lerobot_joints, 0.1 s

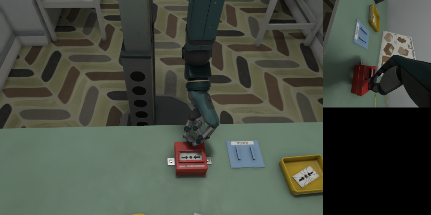R joints 84 75 110 -54 -51, 93 -500 79, -43 -40 -81, 69 -72 0, 8, tips 15 29 124, 15 60 126, 6 44 63. Torso joints 936. Base. Camera 15 -859 701, -1 60 -80, 100 3 1
{"j1.pos": 84.3, "j2.pos": 74.6, "j3.pos": 110.2, "j4.pos": -54.4, "j5.pos": -50.6, "grip.pos": 9, "thumb_x.pos": 15.2, "thumb_y.pos": 28.9, "thumb_z.pos": 124.5, "index_x.pos": 15.4, "index_y.pos": 60.3, "index_z.pos": 125.8, "middle_x.pos": 6.4, "middle_y.pos": 44.1, "middle_z.pos": 63.4, "t1.pos": 935.5, "forward.pos": 0.0, "left.pos": 0.0, "turn_left.pos": 0.0}

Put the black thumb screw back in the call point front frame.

{"j1.pos": 84.3, "j2.pos": 74.9, "j3.pos": 109.9, "j4.pos": -54.4, "j5.pos": -50.6, "grip.pos": 0, "thumb_x.pos": 16.1, "thumb_y.pos": 40.6, "thumb_z.pos": 121.6, "index_x.pos": 17.2, "index_y.pos": 50.1, "index_z.pos": 122.6, "middle_x.pos": 6.3, "middle_y.pos": 44.1, "middle_z.pos": 63.2, "t1.pos": 935.5, "forward.pos": 0.0, "left.pos": 0.0, "turn_left.pos": 0.0}
